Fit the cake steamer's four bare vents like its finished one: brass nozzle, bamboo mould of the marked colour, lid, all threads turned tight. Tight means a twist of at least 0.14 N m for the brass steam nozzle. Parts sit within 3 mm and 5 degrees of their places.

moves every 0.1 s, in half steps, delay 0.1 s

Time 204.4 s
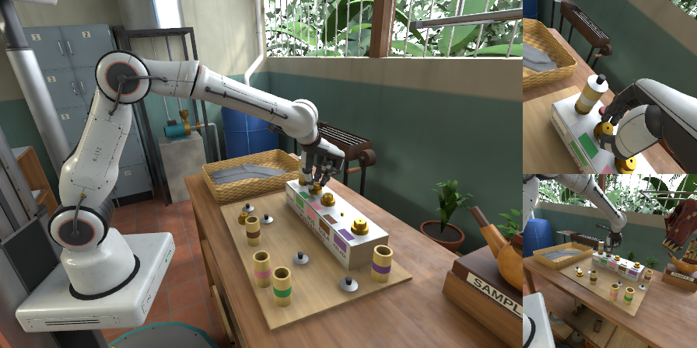C525 R539611460495600506578500563025t521543676i534587678m509593678r486558584l470558575e426510404

R496498498497542499500
R496498498498540501500r499502498l500501499
R496498498498538501500
R496498498498538501500
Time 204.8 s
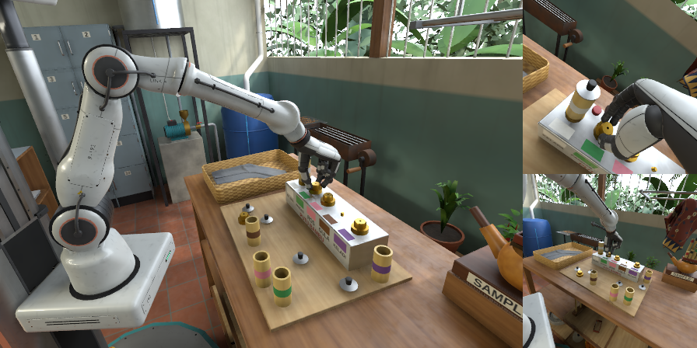C525 R539611460497600507593500538025t522543676i534587678m509593678r486559581l469559573e422508405

R495498498498538501500
R495498498498540501500
R497498499498542501500
R497498499498548501500
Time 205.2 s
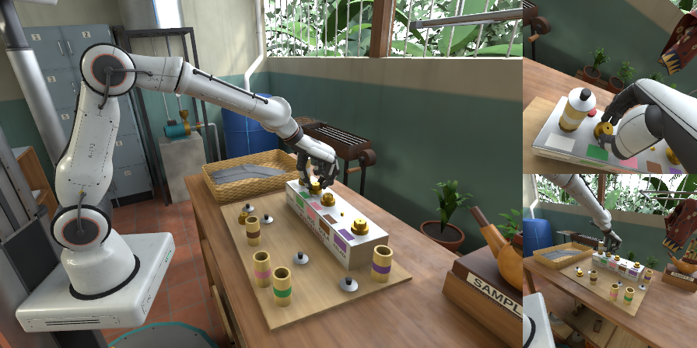C525 R539611460500600508600500509025t521543676i534587678m509593679r486560580l469560573e420507407

R496498498498554501500
R495498498498564501500
R496498500498576501500
R496498500498576501500
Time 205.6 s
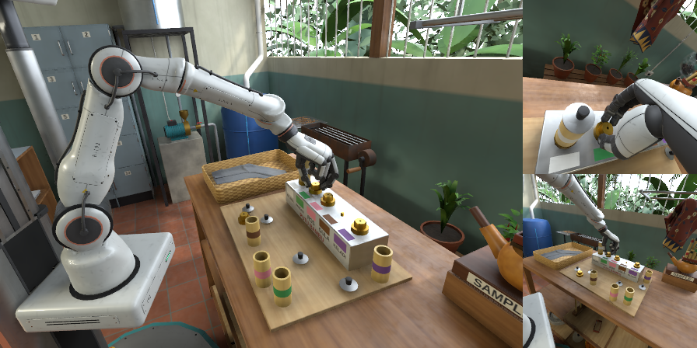C525 R539611460503600507595500469025t522543676i534587678m509593679r486560580l469560573e421509412

R496498500499558503500
R497498499499538503500
R497498499501518502500
hold
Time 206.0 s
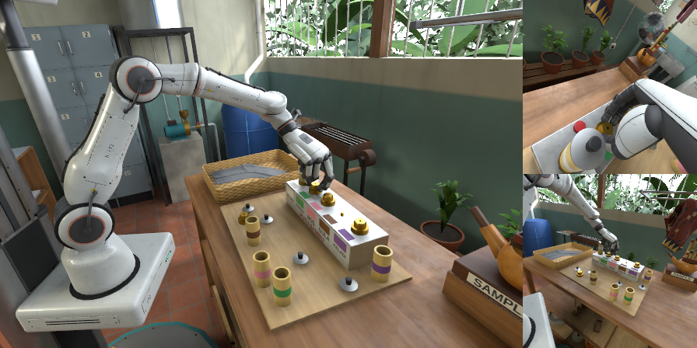C525 R539611461506600505571499429025t521543676i534587678m509593679r486560580l469560573e427515421

hold
Rt502511498i499495499m499492497r500501499
Rt501504499i500498500m500497499
R496498498501502502500t500499500i500501500m500501500r500499500
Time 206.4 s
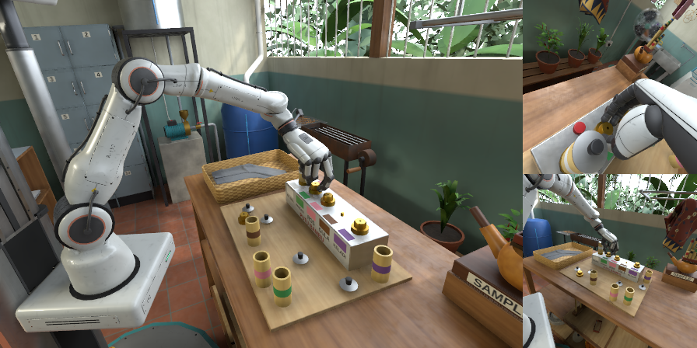C525 R539611461506600505570499429026t521543677i534587678m509593679r486560580l469560573e427515421

R496498498501500502500t500499500r500499500
R496498498500484500500t500498500i500502500m500502500
R498498497500462500500t500498500i500502500m500503500
R498496497500440500500t500495500i500506500m500505500r500500501l500499501
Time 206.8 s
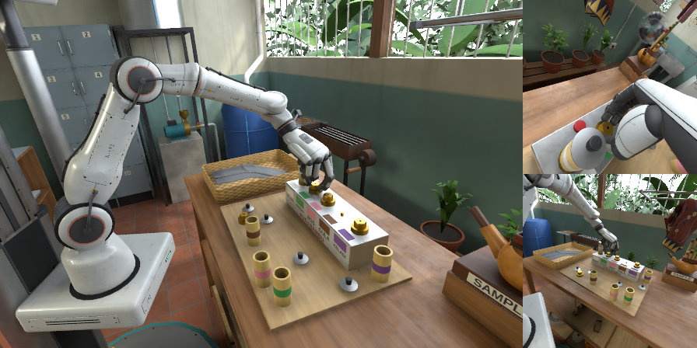C525 R539611461505600505576500435029t521541677i534590678m509594679r486560580l469560573e427514420

R500496496500424500500i500507500m500502500r500499506l501497504
R500496496502426499500i500505500m500501499r500499505l501496506
R500496496503436498500m500499499r500498510l500499506
R499496498503446498500t500499500r500499507l500499503
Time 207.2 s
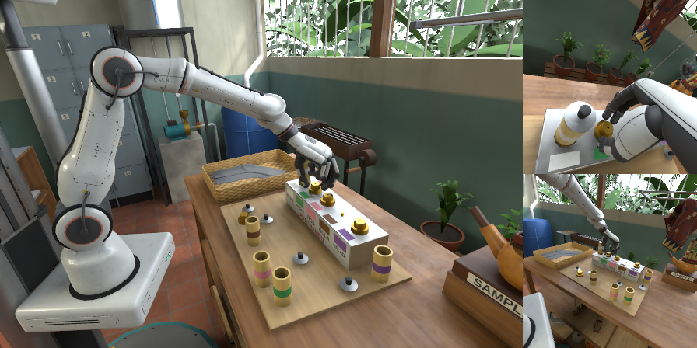C525 R539611460501600506598500482038t521537677i534596678m509597678r486558585l469556577e421509412

R499496498502452499500r500499506l501500502
R500496496502456499500r500500503l501500502
R500496496502460499500r500500502l501500502
R500496496502462499500l500500502
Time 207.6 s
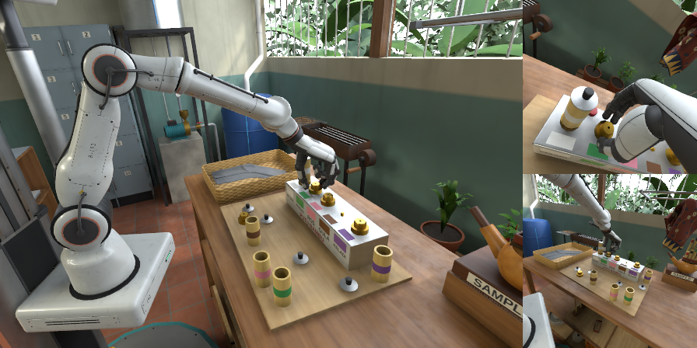C525 R539611460499600506598500518039t521536677i534596678m509597678r486557593l469556581e420508408

R501496497503462501500r500500501l500500503
R501496497503460501500
R501496497503460501500l501500502
R499496498502458499500l501499501
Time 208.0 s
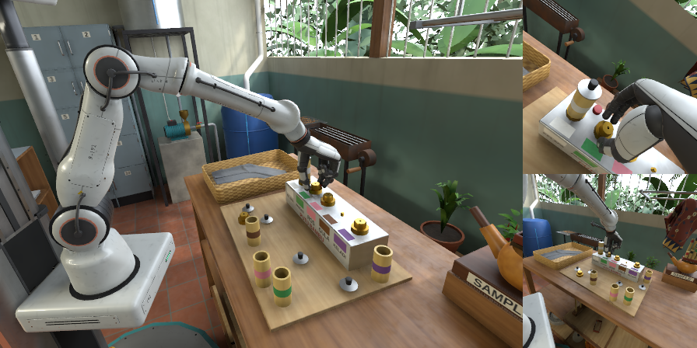C525 R539611460496600505589501546039t521536677i534596678m509597678r486557594l469556584e423508406

R501496497503456498500
R501496497503450501500
R499498498503442501500
R499498498503438501500
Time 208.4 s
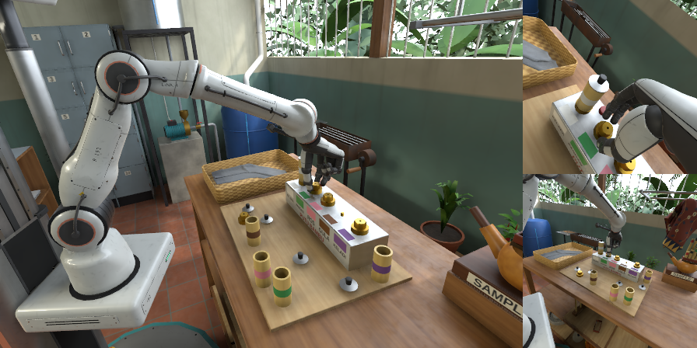C525 R539611460495600504566500575039t521536677i534596678m509597678r486557594l470555585e429511404

R499498498501446502500
R501498497501458502500
R499498498501478502500
R498498497501494502500
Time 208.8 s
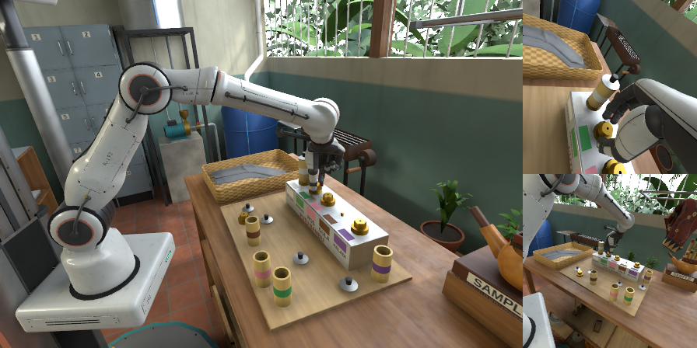C525 R540611461494600502535500594039t521536677i534596678m509597678r486557594l470555585e439518404

hold
hold
Rt500503500i500496500m500497500
Rt500505500i500494500m500495500
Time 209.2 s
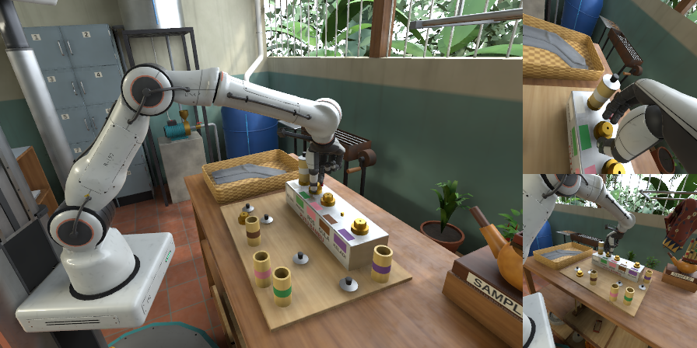C525 R539611460493600502534500594039t521536677i534596678m509597678r486557594l470555585e440518404

R499498498500502500500
Rt500504500i500494500m500495500
R496498498t500504500i500494500m500495500
R496498498500502500500t500504500i500494500m500495500
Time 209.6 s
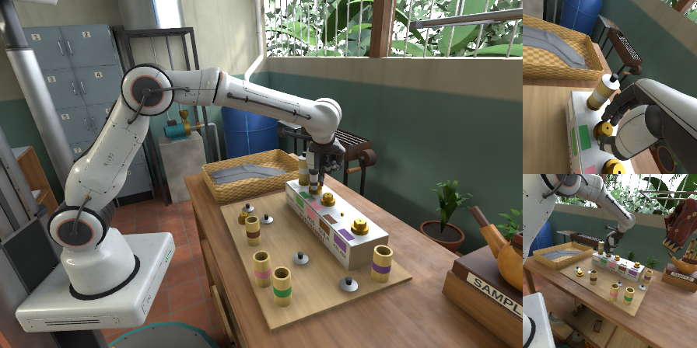C525 R540610460493600502535500594028t521541677i534589678m509592678r486557594l470555585e440518404

Rt500499500i499499500m500495500
R498500497500502500500m500494500
hold
R498500497500504500500t501505499i500496499m500498499
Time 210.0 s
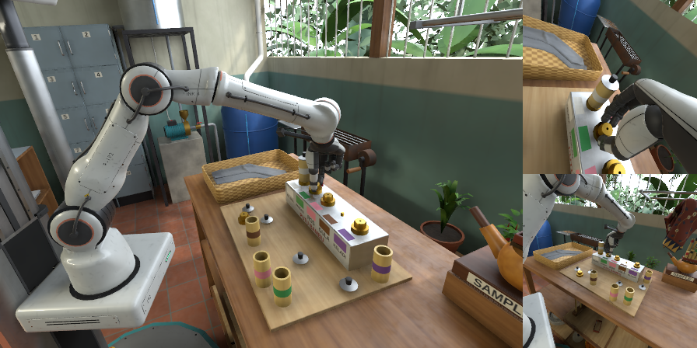C525 R539610461494600503536500593027t521540677i533588679m509588679r486557594l470555585e439518404

R497502495500518500500t501511498i500493498m499496497r500500497l500500498
R495502496500536500500t501516496i499491497m499493496r500500496l501500496
R496500498500550500500t501516496i498491497m499492497r500500496
R496500498500560500500t502515496r500500496l501501496
